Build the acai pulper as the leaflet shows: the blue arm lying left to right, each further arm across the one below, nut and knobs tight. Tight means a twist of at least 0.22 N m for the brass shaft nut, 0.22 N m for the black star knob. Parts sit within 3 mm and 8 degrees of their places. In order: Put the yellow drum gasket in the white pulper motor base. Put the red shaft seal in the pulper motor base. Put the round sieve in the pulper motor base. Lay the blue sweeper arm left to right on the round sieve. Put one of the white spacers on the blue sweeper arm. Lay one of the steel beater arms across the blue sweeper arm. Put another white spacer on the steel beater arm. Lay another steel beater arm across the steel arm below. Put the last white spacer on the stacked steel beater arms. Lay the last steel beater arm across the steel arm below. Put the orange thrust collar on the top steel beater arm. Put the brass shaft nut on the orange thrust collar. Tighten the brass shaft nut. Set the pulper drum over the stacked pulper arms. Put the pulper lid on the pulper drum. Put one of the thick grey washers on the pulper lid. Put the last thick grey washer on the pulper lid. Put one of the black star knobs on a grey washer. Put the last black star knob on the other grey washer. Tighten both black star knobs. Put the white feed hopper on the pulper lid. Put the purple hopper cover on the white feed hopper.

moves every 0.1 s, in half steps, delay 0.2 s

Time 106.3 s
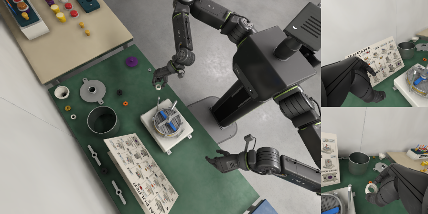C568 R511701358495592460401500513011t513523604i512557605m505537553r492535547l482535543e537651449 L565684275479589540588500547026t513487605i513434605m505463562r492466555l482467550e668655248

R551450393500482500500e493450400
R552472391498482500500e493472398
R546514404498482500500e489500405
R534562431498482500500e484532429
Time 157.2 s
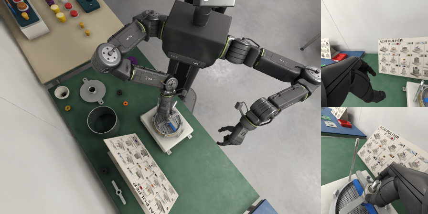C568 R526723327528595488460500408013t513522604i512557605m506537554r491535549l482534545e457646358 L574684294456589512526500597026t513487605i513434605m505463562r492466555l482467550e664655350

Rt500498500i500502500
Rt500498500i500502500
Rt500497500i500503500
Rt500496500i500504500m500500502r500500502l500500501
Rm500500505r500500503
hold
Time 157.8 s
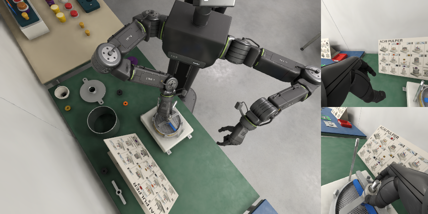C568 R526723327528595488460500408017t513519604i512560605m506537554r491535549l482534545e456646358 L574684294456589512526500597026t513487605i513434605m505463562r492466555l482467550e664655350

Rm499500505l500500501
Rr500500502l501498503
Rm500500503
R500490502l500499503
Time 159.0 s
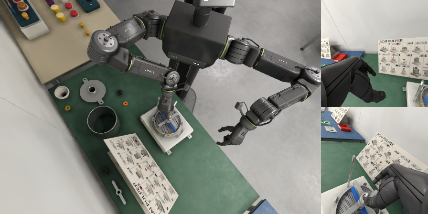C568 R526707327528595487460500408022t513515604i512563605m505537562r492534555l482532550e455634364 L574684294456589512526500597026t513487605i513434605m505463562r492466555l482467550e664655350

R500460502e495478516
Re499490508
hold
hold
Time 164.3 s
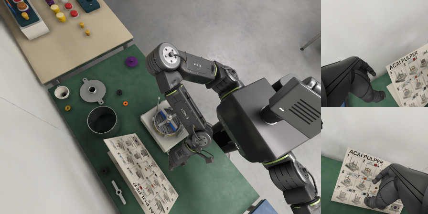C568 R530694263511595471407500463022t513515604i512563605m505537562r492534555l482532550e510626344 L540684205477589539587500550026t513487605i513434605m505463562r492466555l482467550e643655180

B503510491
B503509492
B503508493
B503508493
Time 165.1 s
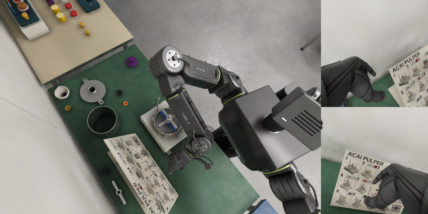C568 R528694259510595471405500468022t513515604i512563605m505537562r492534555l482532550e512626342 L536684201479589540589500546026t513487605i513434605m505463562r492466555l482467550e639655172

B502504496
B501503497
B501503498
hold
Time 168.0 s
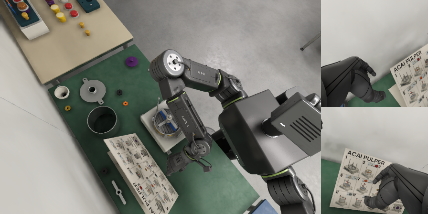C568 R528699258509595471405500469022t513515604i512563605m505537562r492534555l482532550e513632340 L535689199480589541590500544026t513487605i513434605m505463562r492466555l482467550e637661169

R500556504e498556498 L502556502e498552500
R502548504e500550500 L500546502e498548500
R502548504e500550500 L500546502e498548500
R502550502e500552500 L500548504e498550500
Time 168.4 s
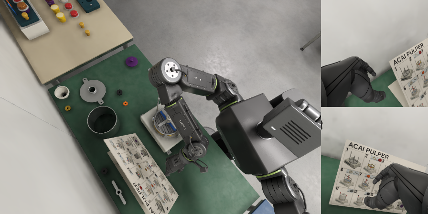C568 R528708258509595471405500469022t513515604i512563605m505537562r492534555l482532550e512639340 L535698200480589541590500544026t513487605i513434605m505463562r492466555l482467550e637668169

R500552502e500554500 L500552504e498552500
R500552502e500554500 L500552502e498554500
R500550502e500554500 L502550502e498552500
R502552502e500554500 L502550502e498552500
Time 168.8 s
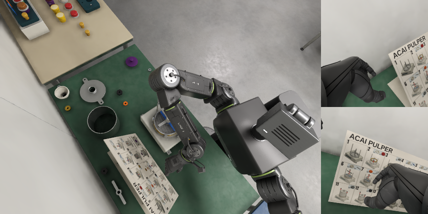C568 R528718258509595471405500469022t513515604i512563605m505537562r492534555l482532550e512650340 L535708200480589541590500544026t513487605i513434605m505463562r492466555l482467550e637679169

R502552502e500556500 L502550504e498554500
R502554504e500556500 L500554504e498556500
R500552504e500556502 L500554502e498554500
R500548504e500552502 L500548502e498552500
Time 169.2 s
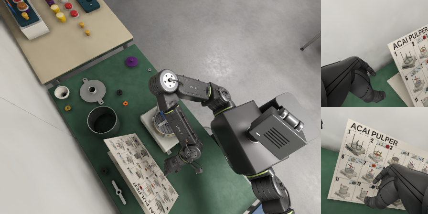C568 R528726258509595471405500469022t513515604i512563605m505537562r492534555l482532550e512657340 L535716199480589541590500544026t513487605i513434605m505463562r492466555l482467550e637686169

R500540502e502546504 L502538502e498548500
R500526502e502532504 L502526504e498536500
hold
hold
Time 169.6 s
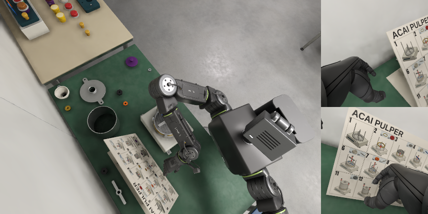C568 R528735258509595471405500469022t513515604i512563605m505537562r492534555l482532550e512666340 L535725199480589541590500544026t513487605i513434605m505463562r492466555l482467550e637695169

hold
L498482502492512503500t500498500i500502500
L492468503484522503500t500496500i500503500
L480460502478532506500t501491499i501508499m500500498r500500499l500500499
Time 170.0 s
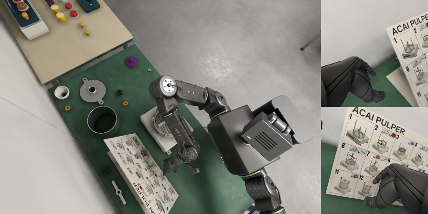C568 R528736258509595471405500469022t513515604i512563605m505537562r492534555l482532550e513668341 L535726200480589541590500544026t513487605i513434605m505463562r492466555l482467550e637697169

L468464501476536506500t500497500i500503500m499500500r501500500l501500500
L456472498474538506500t500501500i500499500m500500501r500500501
L449482497474540506500m500500501r500500501l500500501
L447492497473540508500
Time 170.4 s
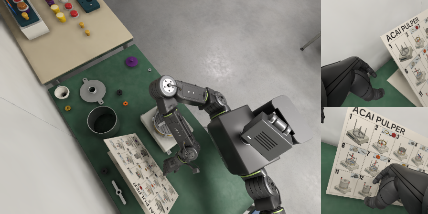C568 R528736258509595471405500469022t513515604i512563605m505537562r492534555l482532550e513668341 L531720199484593533596507526018t513482604i513439605m505463561r492466555l482467550e631693169

L446496497475538508500
L447502497475538508500e444476505
L446504497475538508500
L447506497473538508500
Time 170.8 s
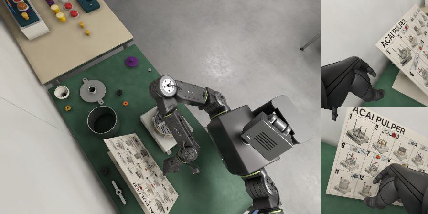C568 R528736258509595471405500469022t513515604i512563605m505537562r492534555l482532550e513668341 L523719198487596523599513504022t513485605i513437605m505463562r492466556l482467550e624690169

L447506497473538508500
L447506497473538508500
L447506497475538508500
L447506497474538506500
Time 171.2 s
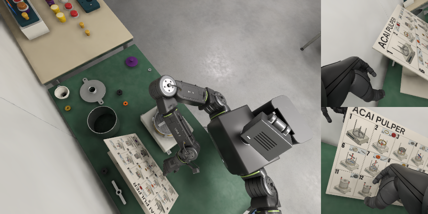C568 R528736258509595471405500469022t513515604i512563605m505537562r492534555l482532550e513668341 L513720196486599509596515476022t513485605i513437605m505463562r492466556l482467550e612686170

L447508497475538508500
L448510499473538508500
L448512501473540508500
L450514504473540508500
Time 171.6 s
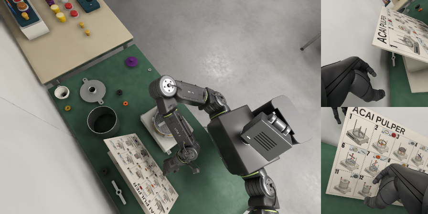C568 R528736258509595471405500469022t513515604i512563605m505537562r492534555l482532550e513668341 L503722195483599498587514453022t513485605i513436605m505463562r492466556l482467550e602687172

L451516508473538508500e440504521
L453518512475538510500
L453522516477538512500
L458528522482538518500
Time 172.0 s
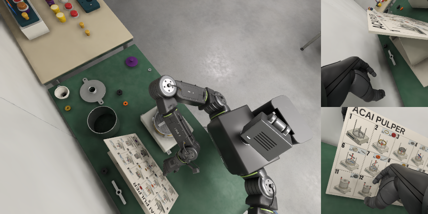C568 R528736258509595471405500469022t513515604i512563605m505537562r492534555l482532550e513668341 L495724195478597489575509434022t513485605i513436605m505463562r492466556l482467550e594688174

L460532526488536523500
L465536531492536527500
L469536533495536529500
L473538539493538529500
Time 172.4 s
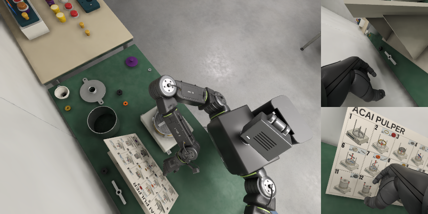C568 R528736258509595471405500469022t513515604i512563605m505537562r492534555l482532550e513668341 L486729198464592484555507417022t513485605i513436605m505463562r492466556l482467550e586694177

L478540540493538529500
L482540542495538529500
L484542542495538529500e481552510
L484542542495538529500
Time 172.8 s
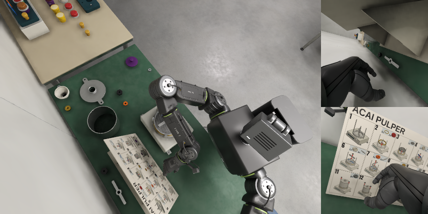C568 R528736258509595471405500469022t513515604i512563605m505537562r492534555l482532550e513668341 L481735204449585490536511407022t513485605i513436605m505463562r492466556l482467550e583700178

L484542544495536529500
L484542544495536529500
L484542542495538529500
L482542542495538529500
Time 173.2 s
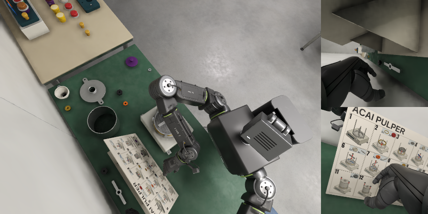C568 R528736258509595471405500469022t513515604i512563605m505537562r492534555l482532550e513668341 L477742211434575500513512401022t513485605i513436605m505463562r492466556l482467550e580709179

L483540540495536529500
L489526529496524520500
L495512516
L501502508498504504500
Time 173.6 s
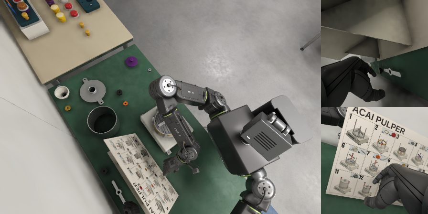C568 R528736258509595471405500469022t513515604i512563605m505537562r492534555l482532550e513668341 L473750219423562516486508401022t513485605i513436605m505463562r492466556l482467550e575721185

hold
hold
hold
hold
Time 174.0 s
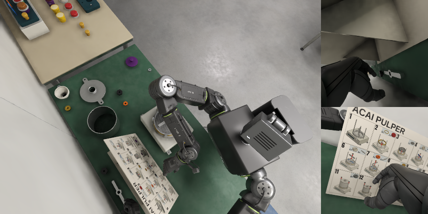C568 R528736258509595471405500469022t513515604i512563605m505537562r492534555l482532550e513668341 L473751220422560518483507402022t513485605i513436605m505463562r492466556l482467550e575721185

hold
L500498502
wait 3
L493506513498504500500
L484516526498506500500
L475526538496510500500e463506537
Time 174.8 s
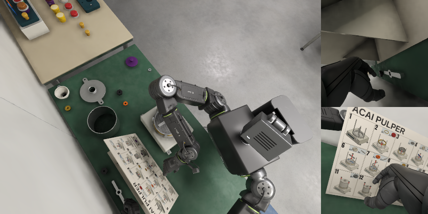C568 R528736258509595471405500469022t513515604i512563605m505537562r492534555l482532550e513668341 L472751221422560518483507402022t513485605i513436605m505463562r492466556l482467550e574721186

L472530545496510502500e454510544
L472534547496512502500e454510550
L472536545496510500500
L477542538496508500500
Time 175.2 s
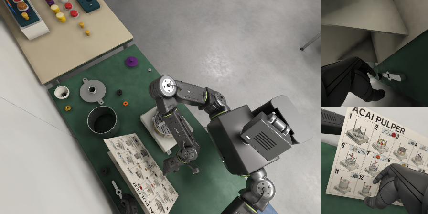C568 R528736258509595471405500469022t513515604i512563605m505537562r492534555l482532550e513668341 L468755227423560521477505403022t513485605i513436605m505463562r492466556l482467550e569722191

L483546532
L490544519
L495538510
L500524504
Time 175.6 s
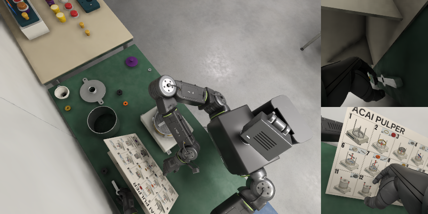C568 R528736258509595471405500469022t513515604i512563605m505537562r492534555l482532550e513668341 L464763233424560524473503404022t513485605i513436605m505463562r492466556l482467550e563725199

hold
hold
hold
Lt500496500i500503500
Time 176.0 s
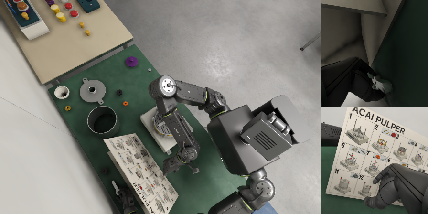C568 R528736258509595471405500469022t513515604i512563605m505537562r492534555l482532550e513668341 L464767234424560524473503404022t513485605i513436605m505463562r492466556l482467550e562728202

Lt500494500i500505500
Lt500494500
Lt500495500i500505500
Lt500495500i500501500
Lt500496499i500504499
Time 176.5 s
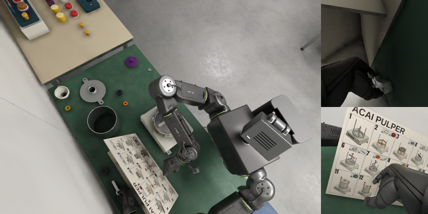C568 R528736258509595471405500469022t513515604i512563605m505537562r492534555l482532550e513668341 L464767234424560524473503404015t512479605i513440605m505463562r492466556l482467550e562728202

Lt501492498i501509498m500500498r500500498l501500498
Lt501490497i501513497m500500497
Lt501492498i501510498r500500497
Lt501492498i501510498m500500497l501500498
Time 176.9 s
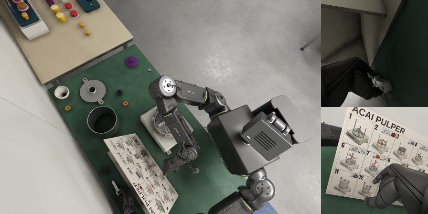C568 R528736258509595471405500469022t513515604i512563605m505537562r492534555l482532550e513668341 L464767234424560524473503404012t512477604i513441605m505463561r492466554l482467549e562728202

Lr500500498
Lm500500497r500500498l500500498
hold
Lm500500497r500500498l500500498
L502496500
L506482495m500500498r500500498l500500498
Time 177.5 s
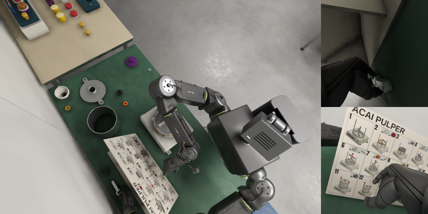C568 R528736258509595471405500469022t513515604i512563605m505537562r492534555l482532550e513668341 L464767234424560524473503404012t512477604i513442605m505463556r492467551l482467546e562728202

L511466489
L522452474m500499498r500499498l500499498
L534444459
L545444446t500489497i502511497e541474442
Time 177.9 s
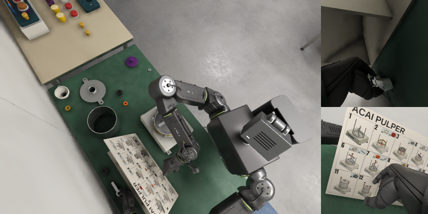C568 R528736258509595471405500469022t513515604i512563605m505537562r492534555l482532550e513668341 L464764232424560523473503404012t513477604i513442605m505463554r492467549l482467544e562727200

L553444439t500487496i502514496r499499499l500499499e547472440
L555442439t500485496i502516496e549472443
L555436441t500483495i502518495e550472449
L553430447t500481494i503519494r500499499e548472456
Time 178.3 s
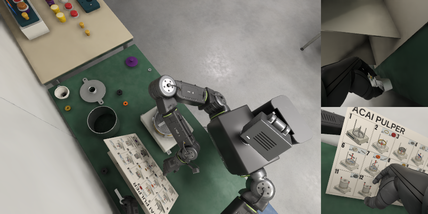C568 R528736258509595471405500469022t513515604i512563605m505537562r492534555l482532550e513668341 L472755223424560523473503404012t513477604i513442605m505462553r492465548l482466543e569723191

L554426449t500480493i503520493e545470460
L552426453e543468464
L550426455r500499500e539468468
L545432462e534472475
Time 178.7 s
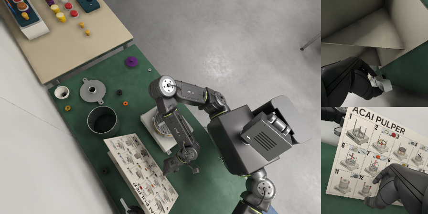C568 R528736258509595471405500469022t513515604i512563605m505537562r492534555l482532550e513668341 L481744214424560523473503404012t513477604i513443605m505462553r491464547l482465542e579718182

R502498502 L537440467e526476482
L524460480e515486491
Le506488495
hold
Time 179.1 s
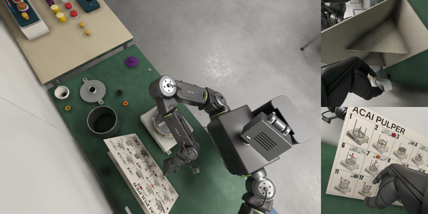C568 R528736258509595471405500469022t513515604i512563605m505537562r492534555l482532550e513668341 L488732206424560523473503404012t512477604i513443605m505462553r492464547l482465542e587712176

hold
L502496502
hold
R502496502e498496498 L502494502e496500502
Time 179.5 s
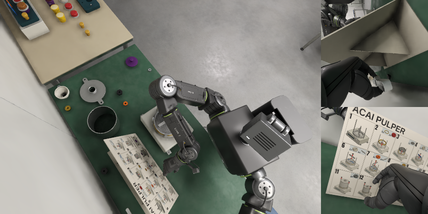C568 R528736258509595471405500469022t513515604i512563605m505537562r492534555l482532550e513669341 L488732206424560523473503404012t512477604i513443605m505462553r492464547l482465542e587711176

R502488502e498488498 L502486502e496492502
R502476502e498476498 L502474502e496478502
R502462502e498464500 L502460502e496464502
R502448502e500454502 L502446504e496454502
R500438502e501448506 L502436504e494448503
